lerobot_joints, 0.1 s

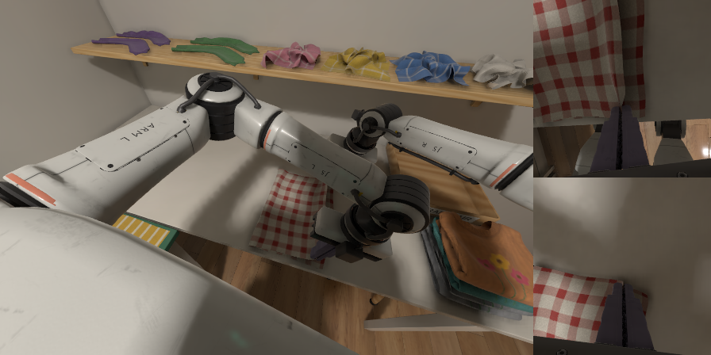R joints 86 11 -97 65 -90 65 -134, 594 8 824, 18 23 -96, 16 -97 -20, 2. L joints 90 -1 -101 99 -88 91 -74, 323 -24 824, -3 21 -98, 11 -97 -21, 2. Torso joints 313. Base. Head 24 49. Camera 141 32 1279, 60 26 -76, 41 -91 0
{"right_j1.pos": 86.3, "right_j2.pos": 10.8, "right_j3.pos": -96.9, "right_j4.pos": 64.5, "right_j5.pos": -90.4, "right_j6.pos": 64.7, "right_j7.pos": -133.9, "right_grip.pos": 1, "left_j1.pos": 90.0, "left_j2.pos": -0.9, "left_j3.pos": -100.9, "left_j4.pos": 98.7, "left_j5.pos": -88.2, "left_j6.pos": 90.6, "left_j7.pos": -73.8, "left_grip.pos": 2, "t1.pos": 313.3, "forward.pos": 0.0, "left.pos": 0.0, "turn_left.pos": 0.0, "pan.pos": 24.0, "tilt.pos": 49.3}

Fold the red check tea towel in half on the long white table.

{"right_j1.pos": 86.2, "right_j2.pos": 10.8, "right_j3.pos": -97.0, "right_j4.pos": 64.5, "right_j5.pos": -90.5, "right_j6.pos": 64.6, "right_j7.pos": -134.0, "right_grip.pos": 1, "left_j1.pos": 89.9, "left_j2.pos": -1.2, "left_j3.pos": -101.0, "left_j4.pos": 98.2, "left_j5.pos": -88.2, "left_j6.pos": 90.7, "left_j7.pos": -74.0, "left_grip.pos": 0, "t1.pos": 313.3, "forward.pos": 0.0, "left.pos": 0.0, "turn_left.pos": 0.0, "pan.pos": 23.9, "tilt.pos": 49.3}
